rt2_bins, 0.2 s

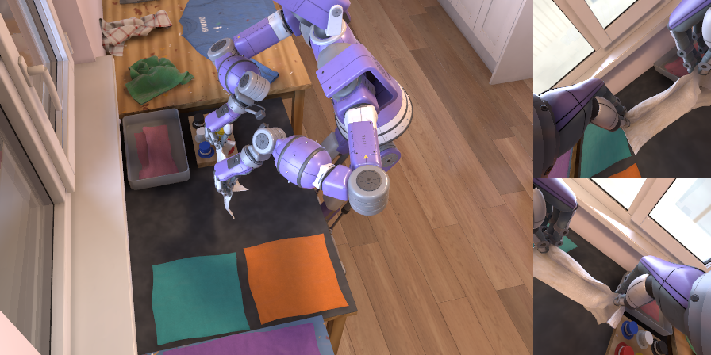R 417 88 193, 8 1 -100, 100 6 8, 0, tips 16 38 125, 22 52 126, 5 50 126, -13 47 121. L 420 252 191, 7 -1 -100, -99 8 -7, 0, tips 17 -39 125, 22 -53 126, 3 -48 125, -13 -47 121. Base. Camera 519 1186 1392, -14 -61 -78, -97 23 -1

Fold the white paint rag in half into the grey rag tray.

0 125 131 127 128 128 128 255 128 128 128 128 128 128 128 128 128 128 128 128 125 131 127 128 129 128 255 128 128 128 128 128 128 128 128 128 128 128 128 128 128 128
